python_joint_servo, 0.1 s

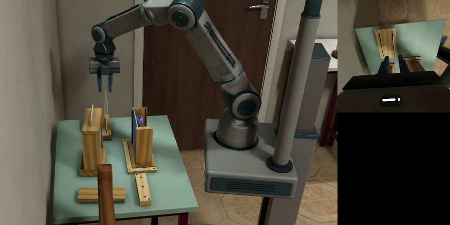R joints -14 30 -36 97 20 60 47, 562 -114 189, 0 0 -100, -97 -24 0, 26. Torso joints 495. Camera 264 1414 993, 3 -86 -50, -100 -6 5
arm.servo_j([-0.240, 0.524, -0.632, 1.690, 0.349, 1.042, 0.824])
arm.gripper.move(0.026)
torso.move(0.495)

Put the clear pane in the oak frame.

arm.servo_j([-0.235, 0.529, -0.631, 1.684, 0.352, 1.039, 0.820])
